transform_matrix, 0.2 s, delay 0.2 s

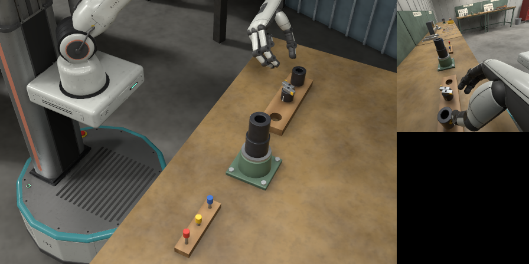R 663 265 116, 62 -29 -73, -43 -90 -1, 56, tips 21 28 176, 34 105 178, 9 105 177, -14 57 94, -30 56 85. Base. Camera 1048 -981 1043, -34 62 -70, 88 48 0
matrix: 0.655 -0.429 0.622 0.663 -0.316 -0.903 -0.291 0.265 0.686 -0.006 -0.727 0.116; gripper: 0.056; thumb: 0.021 0.028 0.176; index: 0.034 0.105 0.178; middle: 0.009 0.105 0.177; ring: -0.014 0.057 0.094; little: -0.030 0.056 0.085
base: 0.000 0.000 0.000

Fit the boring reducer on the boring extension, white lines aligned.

matrix: 0.668 -0.384 0.637 0.658 -0.279 -0.923 -0.264 0.301 0.690 -0.002 -0.724 0.101; middle: 0.009 0.106 0.177; ring: -0.014 0.058 0.094
